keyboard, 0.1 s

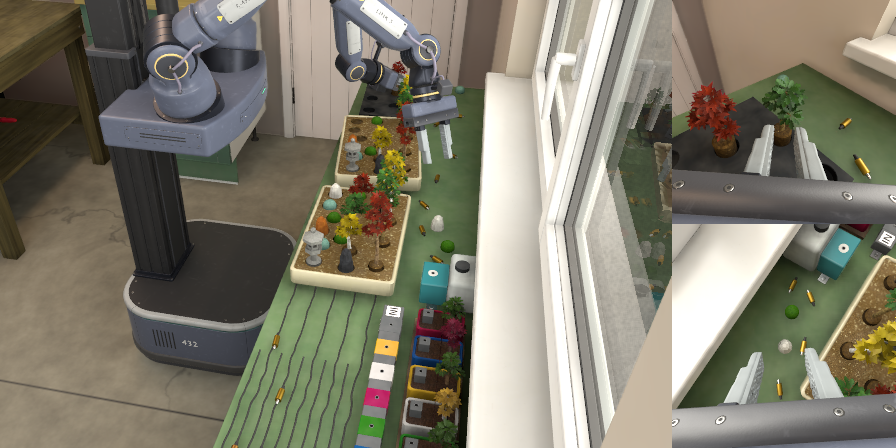R 225 736 1232, 20 89 -42, -90 0 -43, 43. L 211 821 1796, 75 44 50, 55 0 -83, 21. Base. Camera 917, 0 60 80, 100 -1 0

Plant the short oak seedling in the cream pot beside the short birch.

R> d6 f19 s14 e1
